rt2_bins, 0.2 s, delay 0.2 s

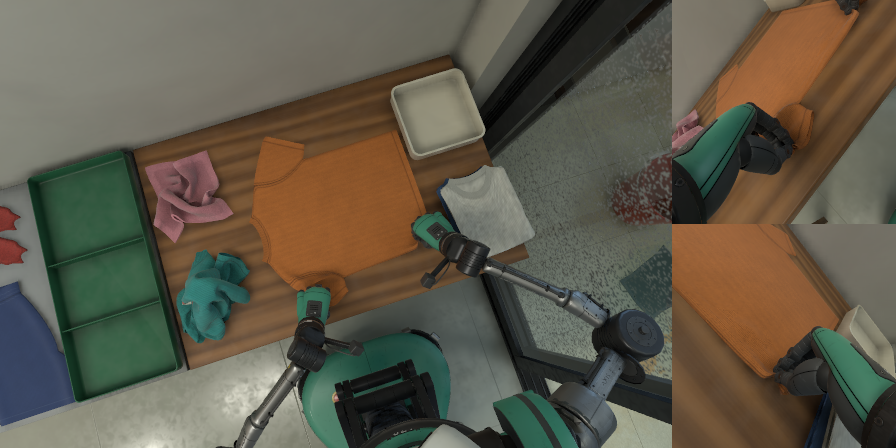R 495 -207 16, -1 0 -100, 94 34 -1, 0, tips 14 42 124, 21 50 126, 2 49 125, -13 47 122, -28 49 109. L 412 79 16, 0 -1 -100, -92 39 0, 0, tips 16 -45 121, 21 -56 126, 4 -52 124, -12 -49 122, -28 -51 109. Base. Camera 409 47 1164, 16 -5 -99, -30 -95 0

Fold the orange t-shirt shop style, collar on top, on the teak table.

0 129 128 131 127 131 126 255 128 128 128 128 128 128 128 128 128 128 128 128 128 128 128 131 129 135 128 129 130 255 128 128 128 128 128 128 128 128 128 128 128 128 128 128 128 128 128 128
